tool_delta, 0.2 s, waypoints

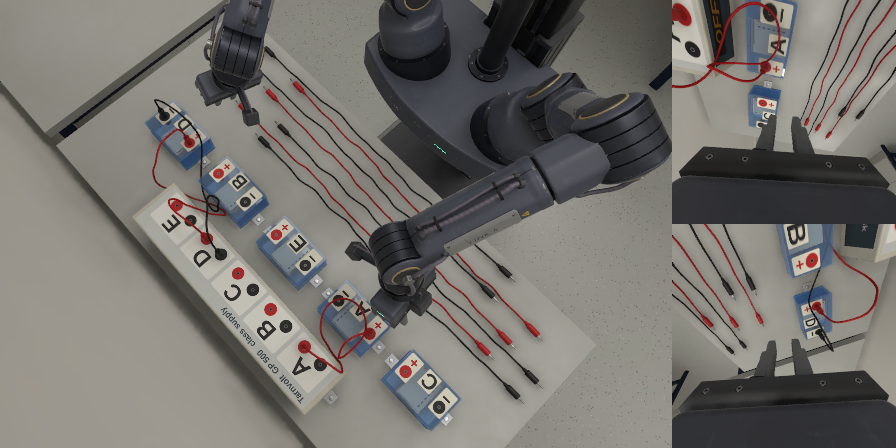R -221 935 550, -29 93 21, -84 -15 -52, 21. L 125 933 124, 17 96 -24, 65 7 75, 21. Base. Camera 1131, 0 96 29, 100 0 0

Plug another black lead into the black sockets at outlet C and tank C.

R533481501500478491500 L446517531500475504500 B500500500
